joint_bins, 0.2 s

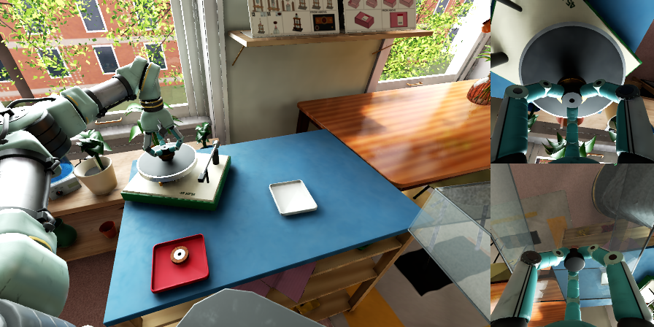R joints 126 60 -94 107 -119 142 86, 398 -333 302, 0 0 -100, 0 100 0, 15, tips 0 -13 144, 14 10 144, -13 10 145. L joints 96 60 -89 68 -130 119 141, 529 510 128, 0 0 -100, -99 12 0, 27, tips 0 22 133, 18 -11 134, -19 -11 133. Torso joints 250. Base. Head 24 38. Camera 105 35 533, 72 32 -62, 41 -91 0

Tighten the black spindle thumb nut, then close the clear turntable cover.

128 128 128 128 128 128 128 75 128 128 128 128 128 128 128 128 128 136 128 114 128 139 120 49 17 128 121 123 118 134 121 137 133 120 128 128 128 128 128 128
